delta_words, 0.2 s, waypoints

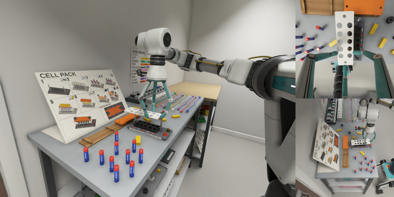R 37 213 520, 0 100 0, 85 0 52, 55, tips 0 -33 199, 32 19 199, -27 16 199. Base. Camera 325, 1 27 96, 100 -5 0

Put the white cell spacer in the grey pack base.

R right 17 down 3 away 30 tipnear 1 cw 1 tipleft 1 close 15t501514497i483486496m509493498 B500500500
